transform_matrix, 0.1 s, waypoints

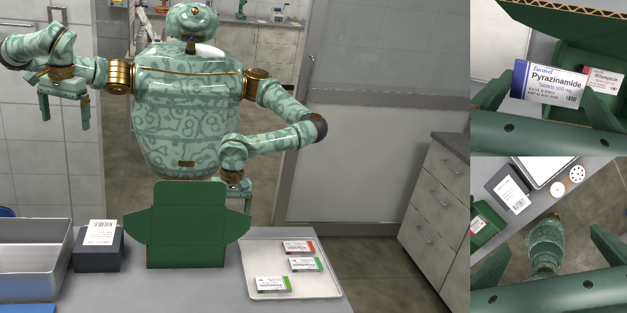R 399 -340 372, 0 0 -100, -42 -91 0, 110. L 503 105 125, 21 -1 -98, -1 -100 1, 93. Base. Camera 1438 -88 822, -87 18 -46, 15 98 10
right matrix: 0.906 -0.422 -0.002 0.399 -0.422 -0.906 0.001 -0.340 -0.002 0.000 -1.000 0.372; gripper: 0.110
left matrix: 0.977 -0.006 0.214 0.503 -0.003 -1.000 -0.014 0.105 0.214 0.013 -0.977 0.125; gripper: 0.093
base: 0.000 0.000 0.000

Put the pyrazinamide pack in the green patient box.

right matrix: 0.906 -0.422 -0.002 0.398 -0.422 -0.906 0.002 -0.339 -0.003 -0.001 -1.000 0.372
left matrix: 0.977 -0.004 0.211 0.506 0.000 -1.000 -0.021 0.012 0.211 0.020 -0.977 0.121; gripper: 0.089
base: 0.000 0.000 0.001
